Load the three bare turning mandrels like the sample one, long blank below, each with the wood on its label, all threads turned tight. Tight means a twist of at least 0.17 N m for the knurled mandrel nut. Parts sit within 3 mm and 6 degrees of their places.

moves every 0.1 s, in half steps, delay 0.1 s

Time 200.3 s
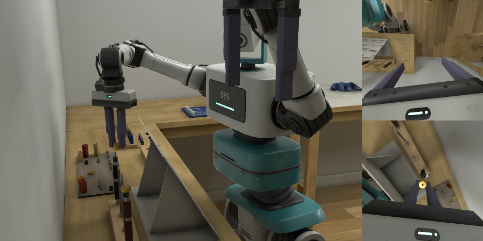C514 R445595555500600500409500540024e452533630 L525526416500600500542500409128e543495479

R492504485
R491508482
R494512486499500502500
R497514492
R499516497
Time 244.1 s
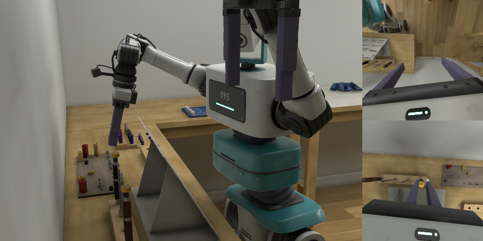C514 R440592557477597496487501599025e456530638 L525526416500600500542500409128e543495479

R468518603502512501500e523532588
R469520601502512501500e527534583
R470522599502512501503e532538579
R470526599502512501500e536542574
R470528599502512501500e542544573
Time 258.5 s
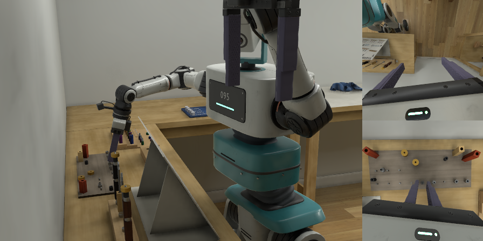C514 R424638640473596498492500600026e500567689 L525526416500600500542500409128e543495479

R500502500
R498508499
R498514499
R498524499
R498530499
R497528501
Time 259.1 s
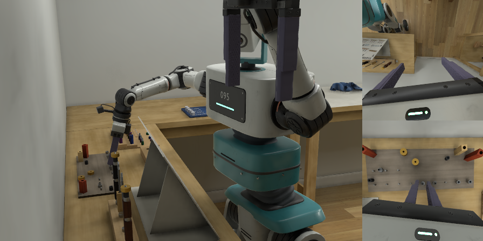C514 R424643639473596498492500600026e498566689 L525526416500600500542500409128e543495479

R497520501
R500510500
hold
hold
R502500501500500500474
hold
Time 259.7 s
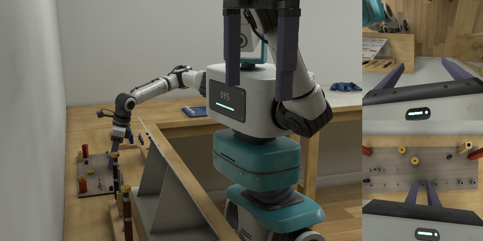C514 R424645639473596498492500600026e498566689 L525526416500600500542500409128e543495479

R500500500
hold
hold
hold
R500492500
R500478500
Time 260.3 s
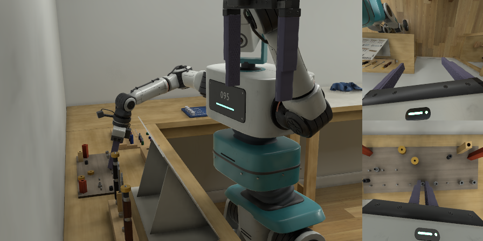C514 R424645639473596498492500600014e498566689 L525526416500600500542500409128e543495479

R504458488
R507438468
R514432446500498500500
R518436429500496500500
R521442419501496498500
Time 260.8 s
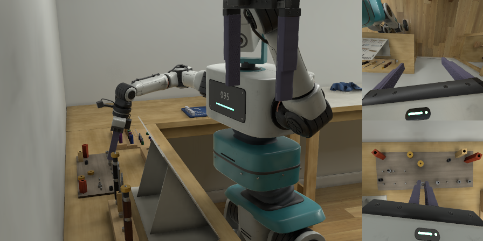C514 R426631631473596498491500600014e494564687 L525526416500600500542500409128e543495479

R523444415501496498500
R521446414498496499500
R521446414498496499500
R523444415500494500500e439454456
R523444415500494500500e442444451
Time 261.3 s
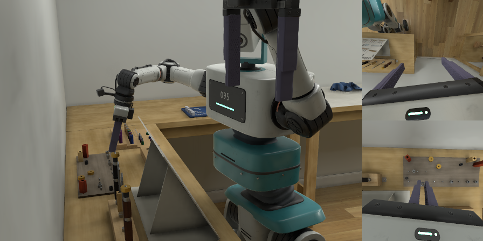C514 R432616608473596497488500599014e477554677 L525526416500600500542500409128e543495479

R523444415
R523446415498496499500
R521446414498494499500
R522448412
R525454412500496500500e463444423
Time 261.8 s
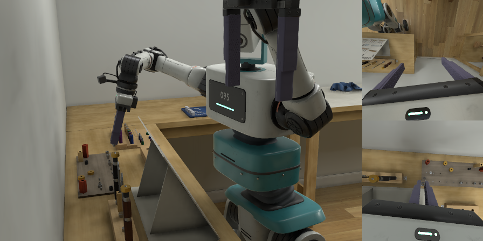C514 R438600584473596496483500599014e463539659 L525526416500600500542500409128e543495479

R525462407500494500500e468446417
R525472403e473452412
R526480401498496499500e477462408
R526488401498496499500e481470405
R527498402498496499500e486478403
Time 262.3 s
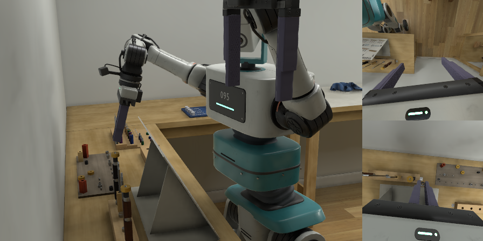C514 R445592558474596495480499598014e456527634 L525526416500600500542500409128e542495479

R526504401497494501500e491486403
R524506404e496490406
R520504420497496501500e501492422
R515504445
R508502471500498500500
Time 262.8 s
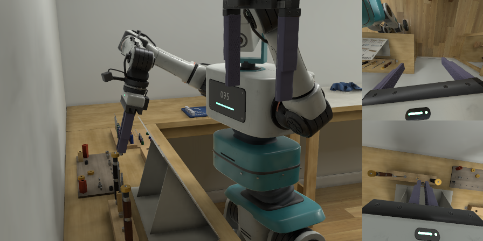C514 R451593534474596494476500597014e455524611 L525526415500600500542500409128e542495479

R504500488
hold
hold
hold
hold
hold
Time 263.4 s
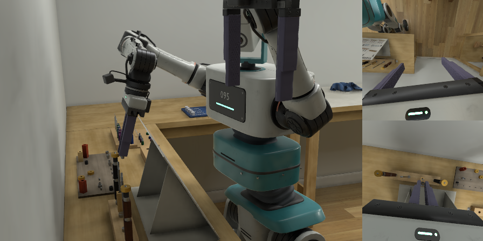C514 R452593531474596494475500597014e455524609 L525526416500600500542500409128e542495479

R499500502
hold
R499500502
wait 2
R488500496
R476500495
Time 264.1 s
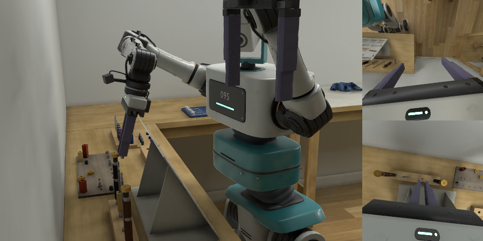C514 R452593532474596494475500597014e455524609 L525526416500600500542500409128e542495479

R482504495
R494510499
R500514500
R500524500
R500558500
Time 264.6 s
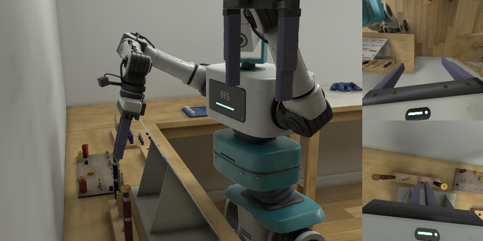C514 R449596531474596494476500597014e454526609 L525526416500600500542500409128e542495479

R500592500e486534493
R498600499e487536491
R500588500e488536489
R500560500
R500536500
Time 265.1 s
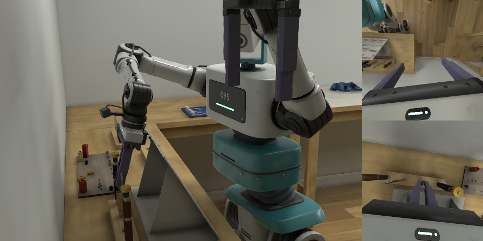C514 R449618531474596494476499597014e451534606 L525526416500600500542500409128e543495479

R500516500
hold
hold
hold
R500498500500500500511
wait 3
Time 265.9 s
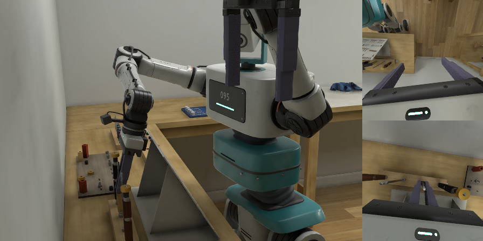C514 R449621531474596494475500597022e450537606 L525526416500600500542500409128e543495479

hold
hold
R500492500
R500478500
R499452502
R499422502
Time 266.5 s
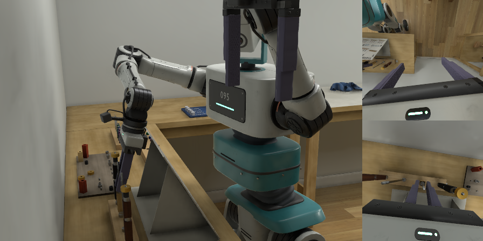C514 R449617531474596494475500597025e451534607 L525526416500600500542500409128e543495479

R499404502e517454515
R499398502500502500500e521450513
R491412522500514500500
R478444556501532498500
R465474583499548497500
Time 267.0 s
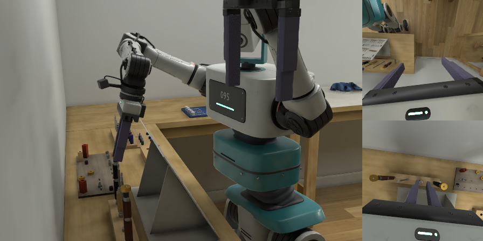C514 R447593534474596495483500599025e455524614 L525526415500600500542500409128e543495479

R459496594500554500500e503496564
R460510596501558498500e504500563
R461520595501558498500e503510560
R462532593501560498500e502518555
R464544589501560498500e501522547
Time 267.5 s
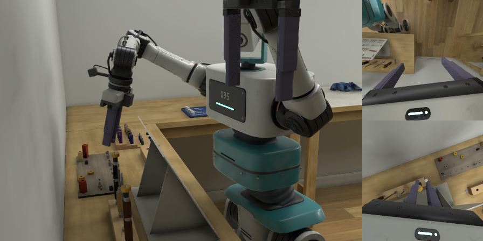C514 R437594560476597508535501594025e455526631 L525526416500600500542500409128e543495479

R466556581501560498500
R469568574500560500500
R472574569500558500500
R472578564500556500500
R473580562500556500500e497534523
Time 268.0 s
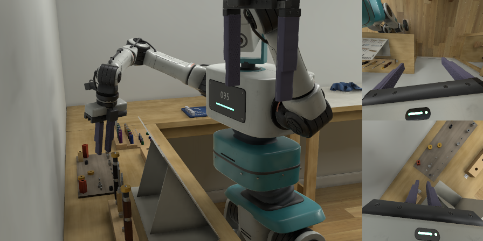C514 R428612581486597519580500560025e454536642 L525526416500600500542500409128e543495479

R476582562500556500500e498532521
R475580559500554500500
R476580557498552499500
R482570545499540502500
R490552524499522502500
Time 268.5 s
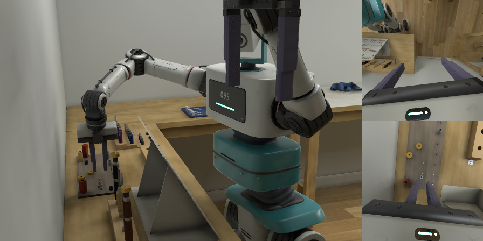C514 R421634597498597523599499513025e454546647 L525526416500600500542500409128e543495479

R496530507
hold
hold
R501498498500500500500
hold
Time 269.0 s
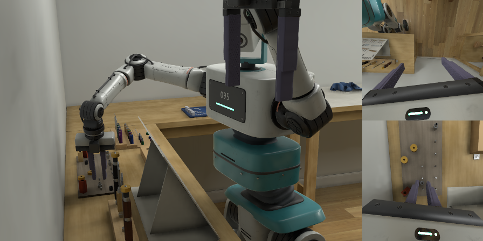C514 R421639599498597522600500507025e454548647 L525526416500600500542500409128e543495479

R498508499
R497522501
R497532501
R500534500
R500526500500500500475
hold
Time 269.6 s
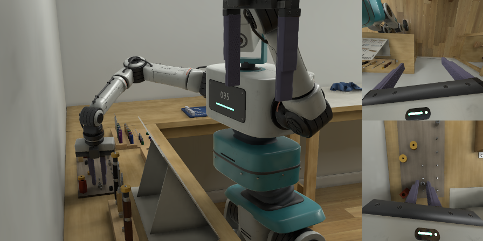C514 R420646599499597523600500507025e452551645 L525526416500600500542500409128e543495479

R498502499
hold
hold
hold
R500492500
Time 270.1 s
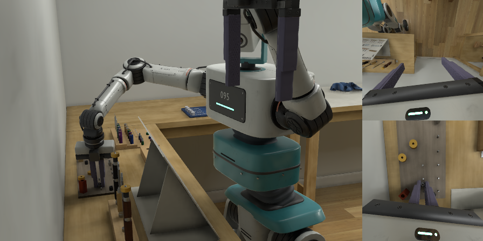C514 R420647599499597523600500507014e452551645 L525526416500600500542500409128e543495479

R500476500
R505450491500494500500
R511426479500484500500
R516412463502472501500
R523410451500462500500
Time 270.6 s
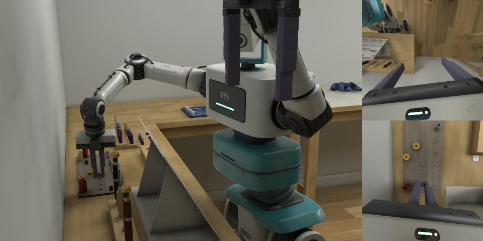C514 R422632595495597522598501519014e454545646 L525526416500600500542500409128e543495479

R524412443501456498500e501456476
R525414441501456498500e501454471
R525414441500456500500e502458470
R525414441500454500500e504460471
R527418438500454500500e504460466
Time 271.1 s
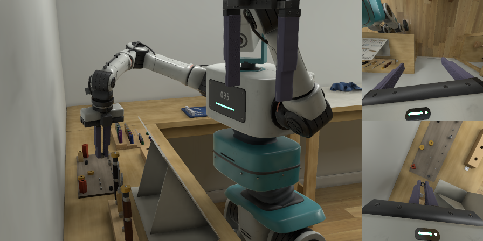C514 R428610580487597519584501554014e454536641 L525526416500600500542500409128e542495479

R530424432501454498500e503462459
R533436425501452498500e502466452
R536450415500450500500
R540466408500450500500
R543484403498452499500
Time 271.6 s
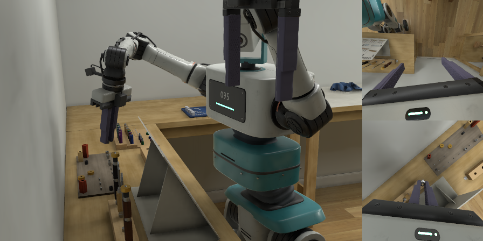C514 R438592557480597511547499588014e455526624 L525526416500600500542500409128e542495479

R542500400498454499500e500492428
R541508402498454499500e504494426
R543508401499454502500e505500424
R543510401497456501500e505506424
R541510402498456499500e508508426
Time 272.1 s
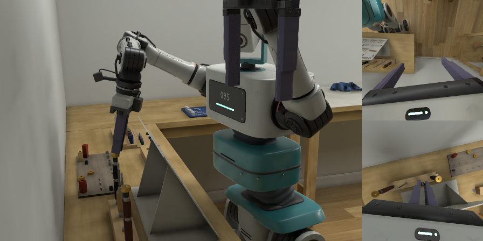C514 R450593530477597502505499600014e455525603 L525526416500600500542500409128e543495479

R540510404498456499500e512512428
R533508421498464499500e515510440
R524504445497474501500e512506459
R514502469497486501500
hold
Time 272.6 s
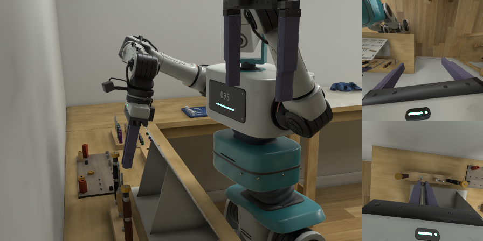C514 R458595511478597494476500597014e459527589 L525526415500600500542500409128e543495479

R501500498
R500500500500500500500
hold
R491500500
R476500495
R472502493
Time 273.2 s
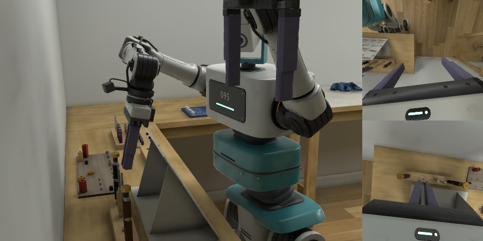C514 R456595510478597494476500597014e458528588 L525526416500600500542500409128e543495479

R486506497
R497512501
R500516500
R500540500
R500578500
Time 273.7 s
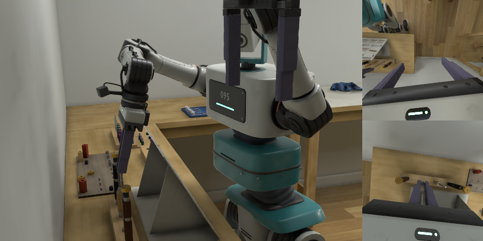C514 R454598510478597494476500597014e458529588 L525526416500600500542500409128e543495479

R500604500e487542491
R500612500e488546487
R500612500e489552486
R500610500e491554487
R500590500e495544488
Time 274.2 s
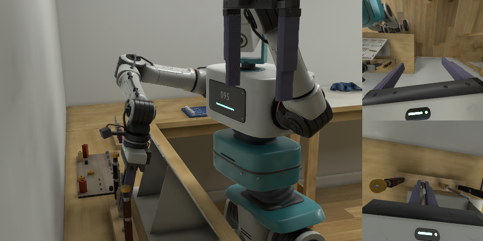C514 R454630510478597495476500597014e454544585 L525526416500600500542500409128e543495479

R500556500
R500526500
hold
hold
R500500500500500500511
hold
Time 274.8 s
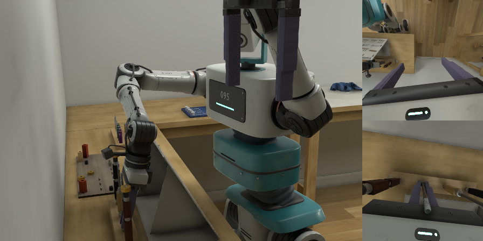C514 R454637510478597494476500597014e454548584 L525526416500600500542500409128e543495479

hold
hold
R500498500
R500484500
R500462500
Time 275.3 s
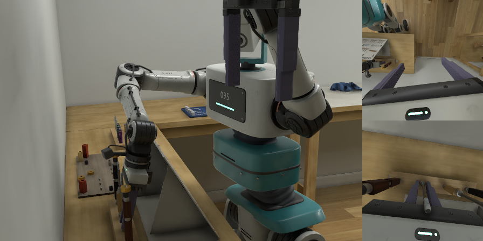C514 R454636510478597494476500597025e454548584 L525526416500600500542500409128e543495479

R500432500
R499408502
R500394500e511446510
R500390500e513446509
R500390500e516448508
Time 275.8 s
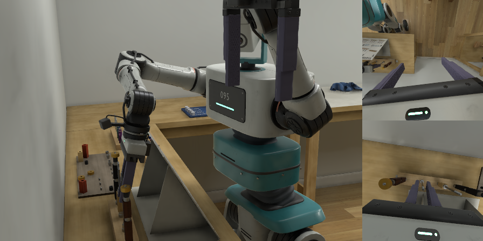C514 R454611510478597494476500597025e455536587 L525526416500600500542500409128e543495479

R497396505500502500500e516452508
R488412528501514498500e509458522
R477432554501530498500
R467464578502542496500
R459494594502548496500
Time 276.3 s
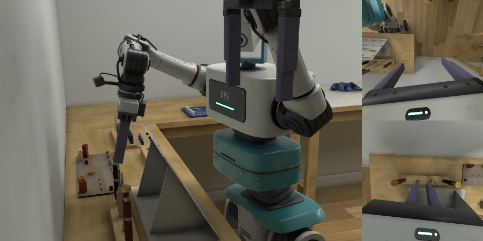C514 R450590521478598499495500600025e456526596 L525526416500600500542500409128e542495479

R456506601500552496500e486498576
R457506602500554496500e492496579
R458504600500554496500e492502577
R458506600500554496500e495506576
R458508600500552496500e500510576
